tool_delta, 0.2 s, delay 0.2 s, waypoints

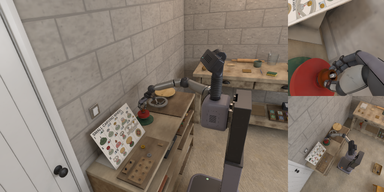R -103 849 1361, -2 100 -1, -98 -2 -19, 17, tips 12 24 104, 20 54 105, 4 53 105, -9 37 47. Base. Camera 976, -5 47 88, 99 11 0

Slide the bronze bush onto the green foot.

R500500512500500500486t503520493i498488496m501491496r500500500 B500500500
